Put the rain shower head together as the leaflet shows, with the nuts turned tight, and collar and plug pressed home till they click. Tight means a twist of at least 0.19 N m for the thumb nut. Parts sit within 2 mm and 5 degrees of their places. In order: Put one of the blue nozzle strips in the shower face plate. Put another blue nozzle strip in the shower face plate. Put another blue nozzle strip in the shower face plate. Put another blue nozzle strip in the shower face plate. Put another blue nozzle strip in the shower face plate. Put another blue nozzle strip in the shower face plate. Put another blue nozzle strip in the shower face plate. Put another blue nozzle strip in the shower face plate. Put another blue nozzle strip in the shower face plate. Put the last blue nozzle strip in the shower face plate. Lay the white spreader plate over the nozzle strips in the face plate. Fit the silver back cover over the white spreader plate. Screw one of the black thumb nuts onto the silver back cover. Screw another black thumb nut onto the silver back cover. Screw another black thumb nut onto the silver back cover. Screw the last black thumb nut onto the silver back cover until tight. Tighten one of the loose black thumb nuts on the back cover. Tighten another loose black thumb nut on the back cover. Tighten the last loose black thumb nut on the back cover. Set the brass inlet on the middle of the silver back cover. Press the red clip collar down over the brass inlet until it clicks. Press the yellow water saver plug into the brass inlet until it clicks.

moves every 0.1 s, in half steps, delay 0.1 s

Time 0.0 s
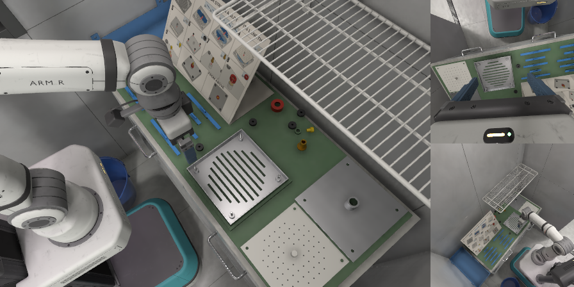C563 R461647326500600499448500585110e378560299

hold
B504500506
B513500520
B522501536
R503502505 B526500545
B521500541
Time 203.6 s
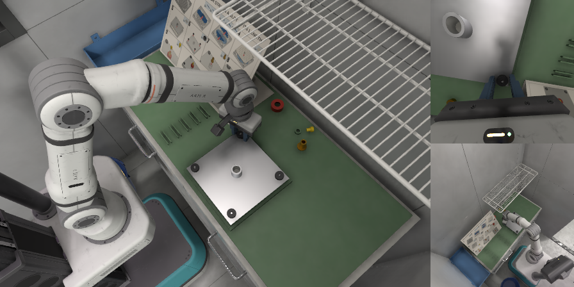C563 R496707360500600500405500533032e425600325

R500498500500384500500
R500498500501384498500
R500500500501384498500
R500500500500384500500
R500500500498384499500
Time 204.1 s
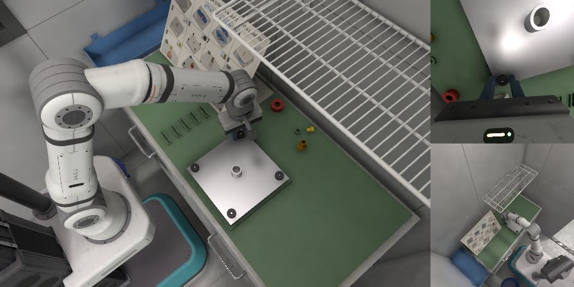C563 R496707360500600500419500442032e425600324

R500500500501384498500
R498500499501384498500
R501500498500410500468
R500500500500454500500
hold
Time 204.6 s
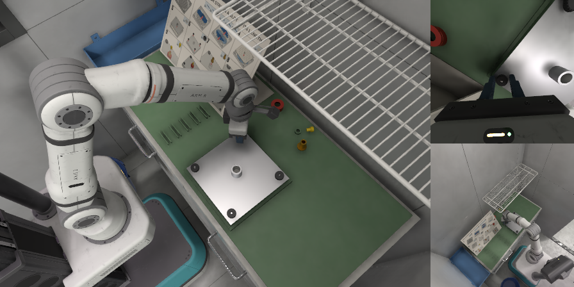C563 R496707360500600500489500401022e425601325

hold
hold
hold
R500498500500526500500
R500498500500570500500
R500498500500604500500
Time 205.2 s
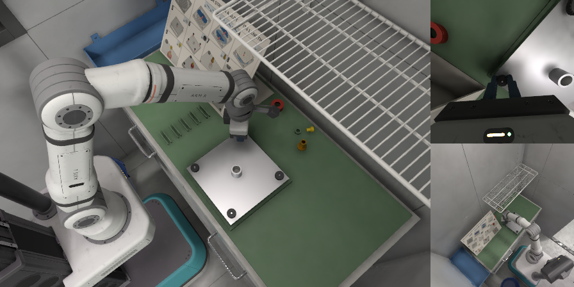C563 R496707360500600500476500403022e425600325

R500498500499614502500
R500498500499616502500
R500500500499616502500
R500500500500616500500
R500498500500616500500
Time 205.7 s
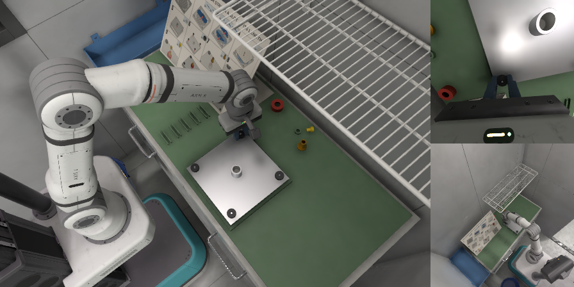C563 R496707360500600500404500472022e425600325

R500498500500616500500
R500498500502616501500
R500498500501616503500
R500498500501616503500
R500498500502616501500
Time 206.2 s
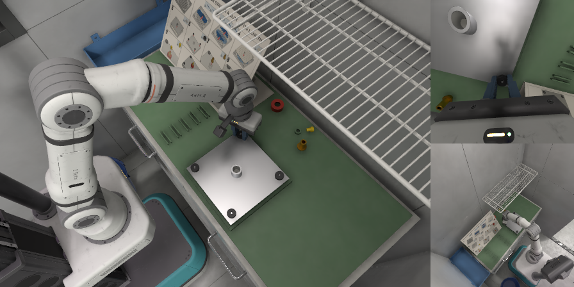C563 R496707360500600500428500570022e425600325

R500498500500616500500
R500498500502616501500
R500498500502616501500
R500498500502616501500
R500498500502616501500
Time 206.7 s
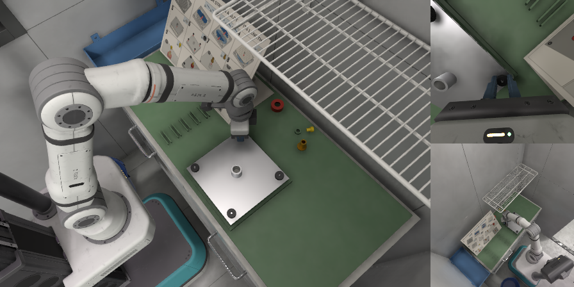C563 R496707360500600500525500597022e425600325

R500498500502618501500
R501498498502618501500
R501498498502616501500
R501498498502616501500
R501498498500616500500
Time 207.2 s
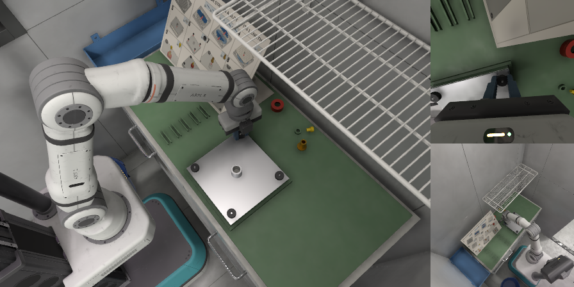C563 R496707360500600500599500515022e425600325

R501498498499616502500
R501498498499616502500
R501498498500616500500
R500498500500590500500
R500498500500546500500
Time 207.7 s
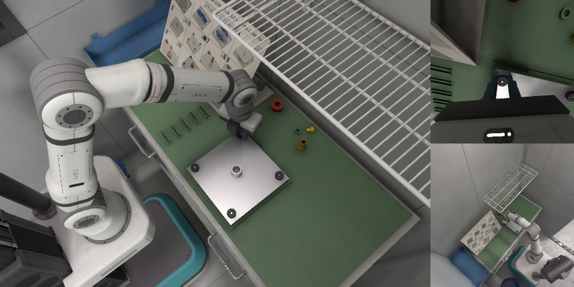C563 R496707360500600500566500425022e425601325

hold
hold
hold
R500498500500500500510
hold
hold
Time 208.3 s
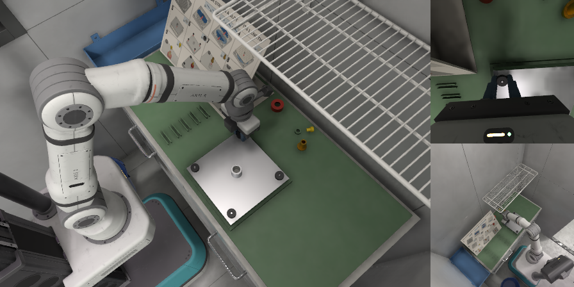C563 R496707360500600500562500421023e425601325

hold
hold
hold
R498500499500474500500
R500500500500430500500
R500500500500396500500
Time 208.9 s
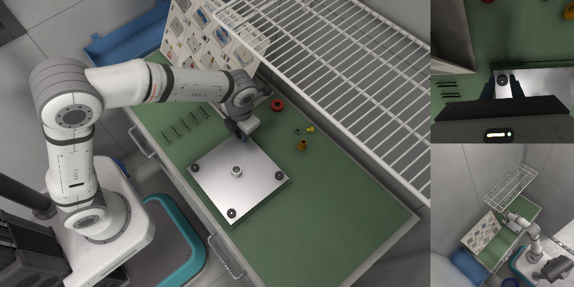C563 R496707360500600500572500431032e425600325

R501500498500386500500
R501500498500384500500
R500500500500384500500
R500500500500384500500
R500500500500384500500
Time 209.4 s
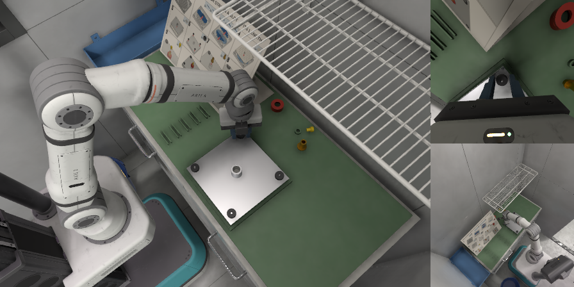C563 R496707360500600500593500537032e425601325

R500498500500384500500
R500500500500384500500
R500500500500384500500
R498500499500384500500
R500498500501384498500
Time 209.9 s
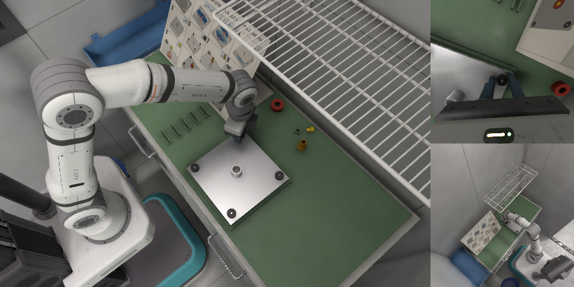C563 R496707360500600500524500597032e425601325

R500500500501384498500
R500500500500384500500
R500500500500384500500
R500500500500384500500
R498500499500384500500
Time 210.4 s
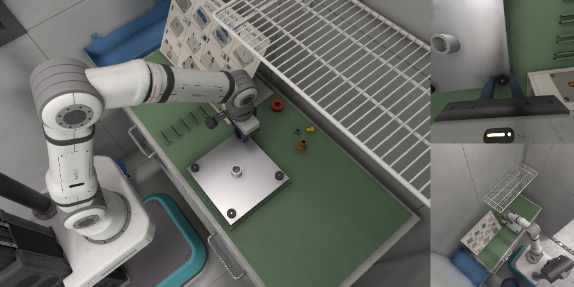C563 R496707360500600500427500568032e425601325

R500500500500384500500
R500498500501384498500
R500498500501384498500
R500500500501384498500
R500500500500384500500
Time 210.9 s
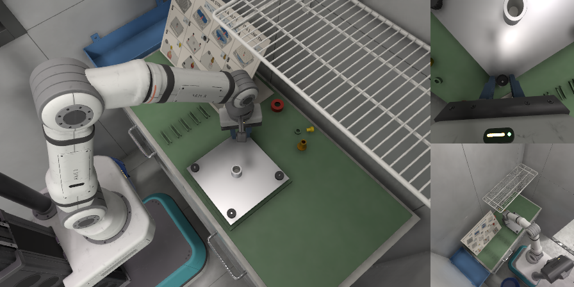C563 R496707360500600500408500460032e425601325

R500500500498384499500
R500500500501384498500
R500500500501384498500
R501500498500410500468
R500498500500454500500
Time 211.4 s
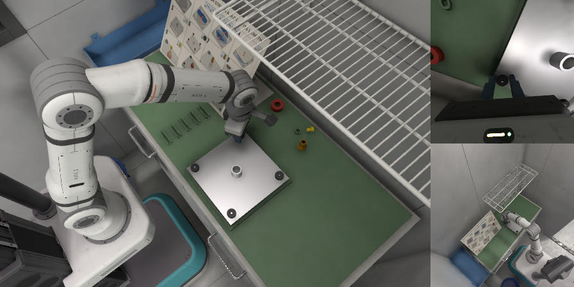C563 R496707360500600500483500401031e425601325

hold
hold
hold
hold
R500500500500526500500
R500500500500570500500
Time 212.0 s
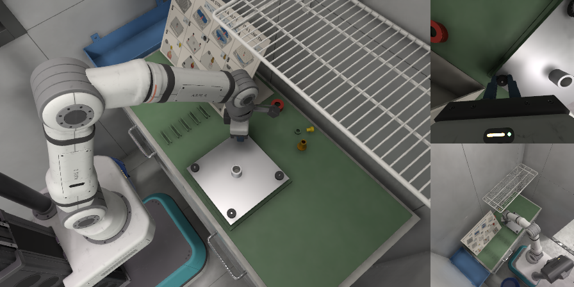C563 R496707360500600500487500401022e425601325

R500500500500604500500
R500500500500614500500
R500500500500616500500
R500500500500616500500
R500500500500616500500
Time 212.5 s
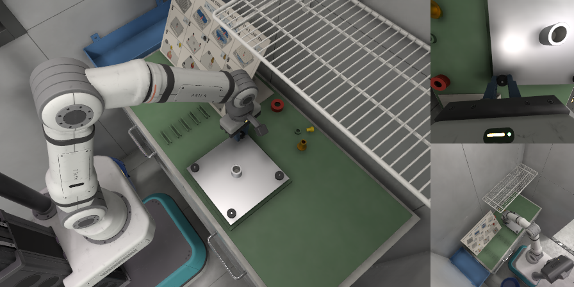C563 R496707360500600500412500452022e425601325

R500500500500616500500
R500500500500616500500
R500500500502616501500
R500500500502616501500
R500498500500616500500
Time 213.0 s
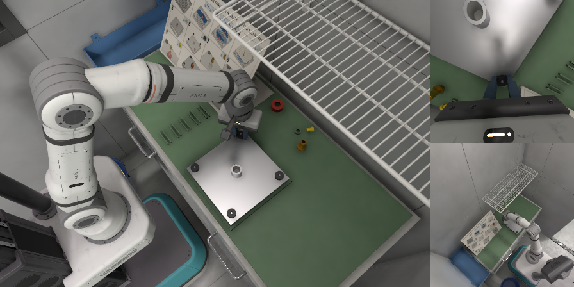C563 R496707360500600500415500553022e425600325

R502498501499616502500
R502500501501616503500
R502500501500616500500
R502500501500616500500
R502500501500616500500
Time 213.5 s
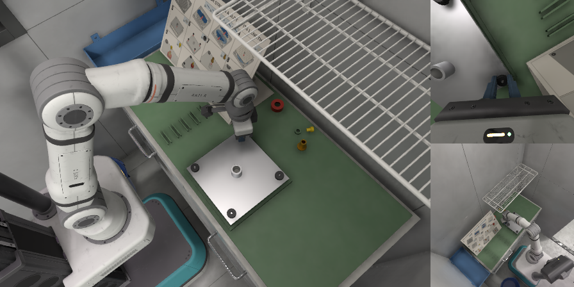C563 R495707360500600500504500600022e425601325

R503498499500616500500
R501498498500616500500
R501498498500616500500
R501498498500616500500
R501498498500616500500
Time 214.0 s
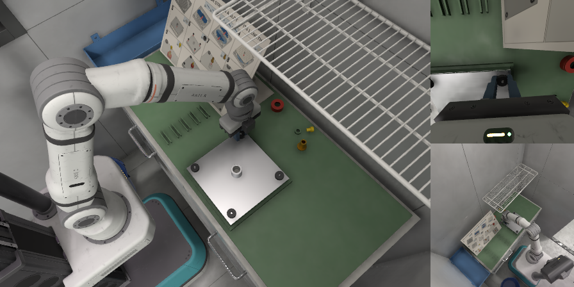C563 R496707360500600500589500545022e425601325

R501500498500616500500
R501498498500616500500
R501498498500616500500
R501498498499616502500
R501498498499592502500
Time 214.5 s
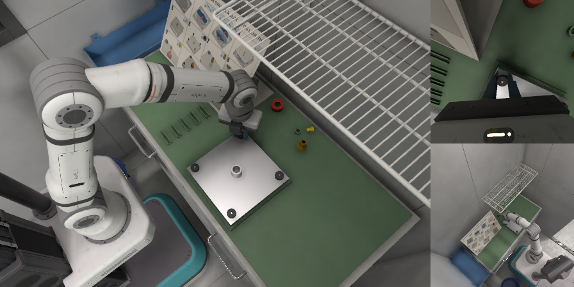C563 R496707360500600500583500445022e425601325

R501498498500546500500
hold
R498498499500502500500
hold
hold
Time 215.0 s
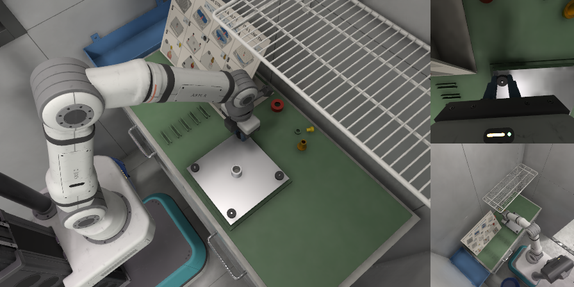C563 R496707360500600500562500421022e425601325

R500498500500498500510
hold
hold
hold
hold
hold
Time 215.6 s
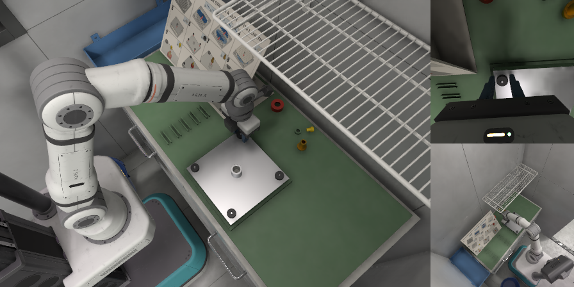C563 R496707360500600500562500422032e425601325

R498500499500474500500
R498500499500430500500
R500500500500396500500
R501500498500384500500
R501500498500382500500
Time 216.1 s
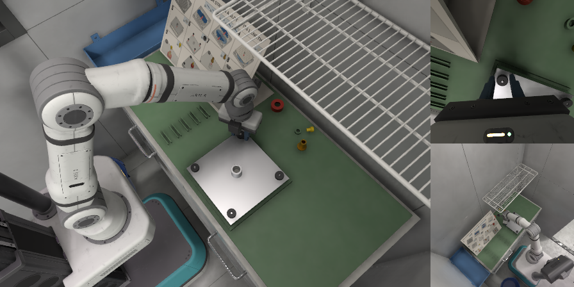C563 R496707360500600500597500475032e425601325

R500500500500382500500
R500500500500382500500
R500500500500382500500
R500498500500384500500
R500500500500384500500
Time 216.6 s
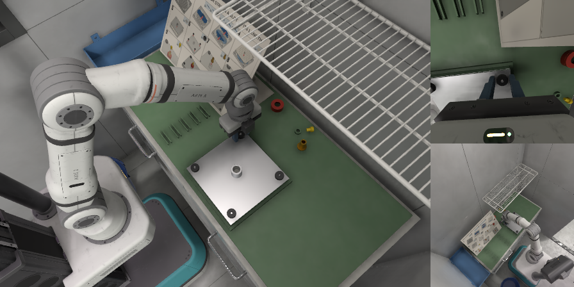C563 R496707360500600500568500573032e425601325

R500500500500382500500
R500500500500382500500
R500500500500382500500
R500500500500382500500
R500500500500382500500
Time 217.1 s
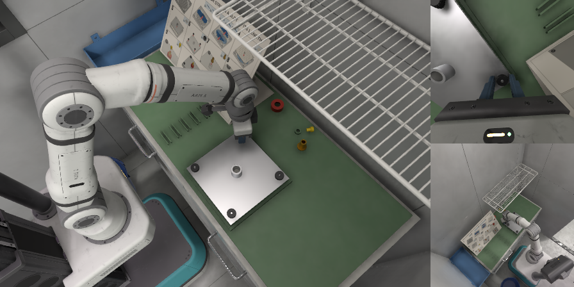C563 R496707360500600500468500595032e425601325

R500498500500384500500
R500500500500384500500
R500500500501382498500
R500500500501382498500
R498498499500382500500
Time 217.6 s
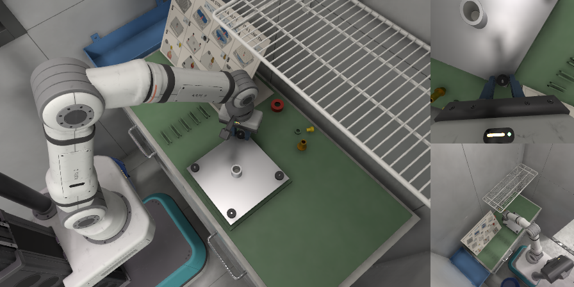C563 R496707360500600500402500518032e425601325

R498500499500382500500
R500500500500382500500
R500500500500408500494
R500500500500454500500
hold
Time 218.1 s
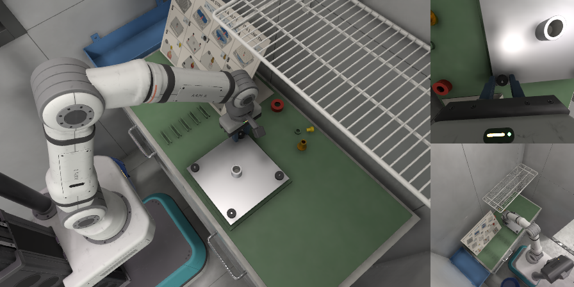C563 R496707360499600500422499438026e425601325

R500498500501500498494
hold
R500498500500500500494
hold
hold
R500498500500528500500
